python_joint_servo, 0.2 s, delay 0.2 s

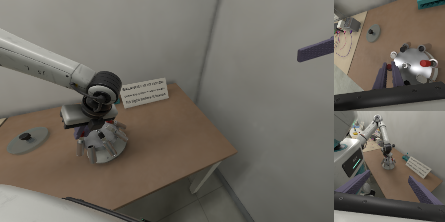R joints 80 61 -32 99 -41 92 -27, 369 -179 415, -4 87 -48, 100 0 -8, 128. L joints -40 138 35 132 -79 96 -56, 299 381 136, -14 63 -76, 79 -39 -47, 15. Torso joints 361. Base. Camera 150 21 475, 70 18 -69, 25 -97 0
right.servo_j([1.391, 1.064, -0.562, 1.732, -0.712, 1.608, -0.477])
right.gripper.move(0.128)
left.servo_j([-0.705, 2.400, 0.605, 2.302, -1.384, 1.677, -0.970])
left.gripper.move(0.015)
torso.move(0.361)
base.move(0.000, 0.000, 0.000)

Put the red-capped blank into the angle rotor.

left.servo_j([-0.711, 2.398, 0.598, 2.308, -1.393, 1.668, -0.964])
left.gripper.move(0.027)
